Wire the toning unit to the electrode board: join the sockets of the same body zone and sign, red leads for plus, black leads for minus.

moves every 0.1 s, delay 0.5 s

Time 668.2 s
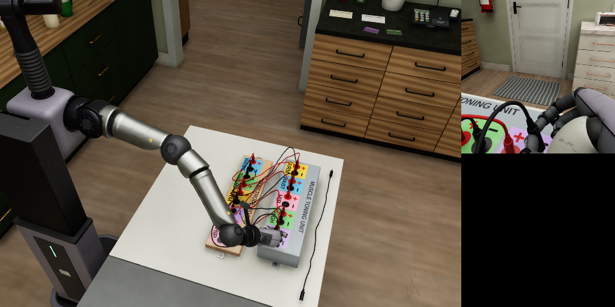C544 R535763436530567568592500460001t515529590i515547592m505538551r492537546e458702465

R506507506503500497500
R507510507504500497500
R506510507504500496500
R504509505504500497500
R501508503
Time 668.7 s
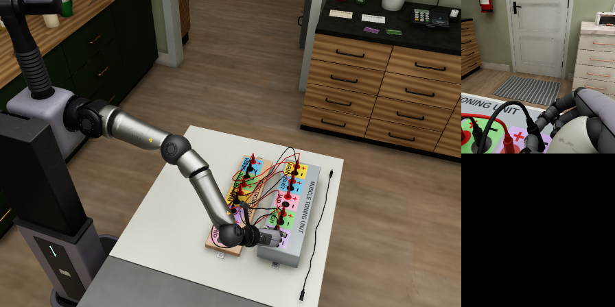C544 R535763436530567568592500460001t515529590i515547592m505538552r492537546e458702465

hold
hold
hold
hold
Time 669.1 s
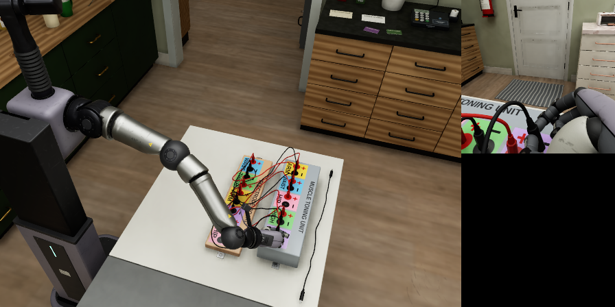C544 R537766438531563571592499460001t515529590i515547592m505538552r492537546e456707464

R498502501
R497505500
R497505500
hold
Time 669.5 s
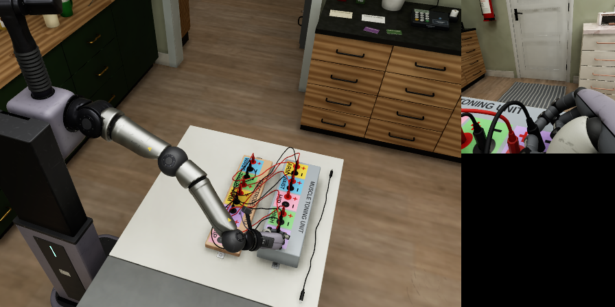C544 R538768439532561572592498461001t515529590i515547592m505538552r492537546e455711462

Rt501511494
hold
hold
R499500501
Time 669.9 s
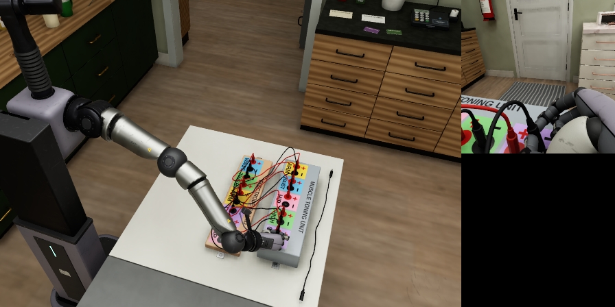C544 R538770438532561572592498460001t515529590i515547592m505538552r492537546e454712462

R499501500500500499500
R498501500501500498500
R498500499502500497500
R497500498503500497500
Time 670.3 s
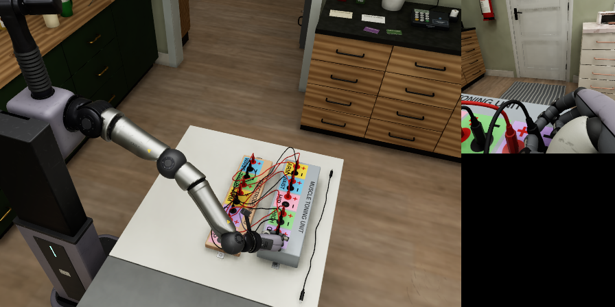C544 R537770438532561572592498460002t516528590i515547592m505538552r492537546e454713462

R496500497503500496500t500514493i503487490
R495500497504500495500t500516491i503485488
R494500497504500495500t501519489i504483486
R495499498503500496500t501521488i504481485
